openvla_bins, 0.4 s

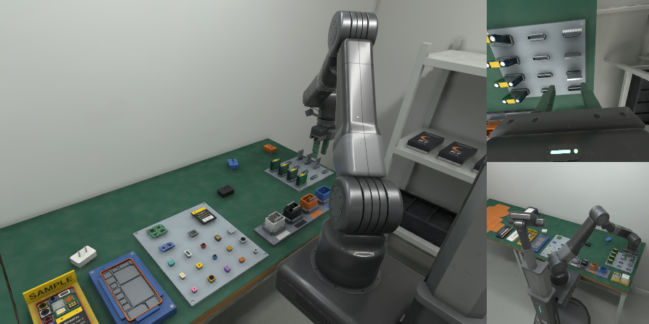R 303 -35 1250, -7 87 48, 74 -28 61, 49. Base. Camera 643, 6 -87 -48

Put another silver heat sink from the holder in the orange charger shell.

132 129 142 128 128 128 113 128 128 128
